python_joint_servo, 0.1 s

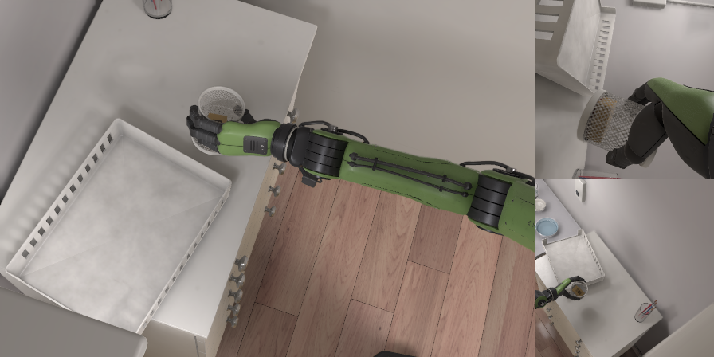R joints 6 31 80 -14 -32, 606 -454 147, 58 -68 -45, 81 56 19, 70, tips 16 6 124, 21 91 125, 4 90 125, -13 89 122. Torso joints 910. Camera 493 101 1285, 0 -37 -93, -98 -18 7
arm.servo_j([0.109, 0.542, 1.390, -0.236, -0.565])
arm.gripper.move(0.070)
arm.move_thumb(0.016, 0.006, 0.124)
arm.move_index(0.021, 0.091, 0.125)
arm.move_middle(0.004, 0.090, 0.125)
arm.move_ring(-0.013, 0.089, 0.122)
torso.move(0.910)

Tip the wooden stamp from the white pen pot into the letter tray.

arm.servo_j([0.175, 0.455, 1.411, -0.293, -0.480])
arm.gripper.move(0.055)
arm.move_thumb(0.016, 0.031, 0.122)
arm.move_index(0.021, 0.076, 0.125)
arm.move_middle(0.004, 0.083, 0.124)
arm.move_ring(-0.012, 0.085, 0.122)
